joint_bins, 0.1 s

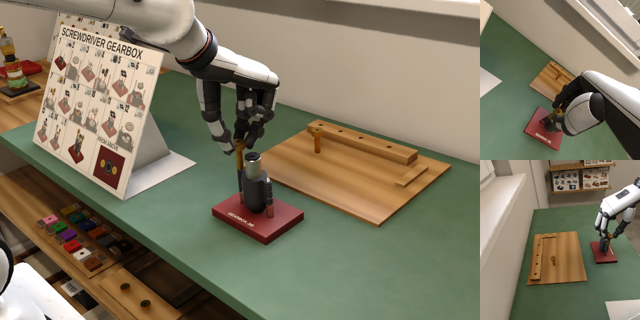R joints 8 -16 128 1 37 -25, 524 -19 151, 0 1 -100, 100 1 0, 15, tips 22 49 176, 34 84 178, 9 86 178, -15 60 80, -31 60 72. Torso joints 391. Base. Camera -20 -633 566, 58 65 -49, 71 -70 -8

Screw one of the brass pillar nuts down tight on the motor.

122 128 128 103 130 165 1 128 128 128 128 128 128 128 128 128 128 128 128 128 128 128 128 128 128 128
